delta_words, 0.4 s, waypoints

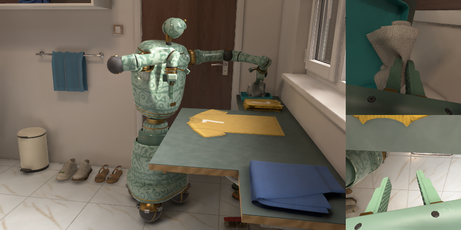R -7 337 1688, 0 100 1, 11 1 -99, 44. L 633 367 2367, -4 78 62, 13 -62 78, 9. Base. Camera 1289, 0 26 97, 100 -1 0

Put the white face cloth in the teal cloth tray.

R right 0 L left 6 down 36 near 38 tipaway 0 close 3 B500500500
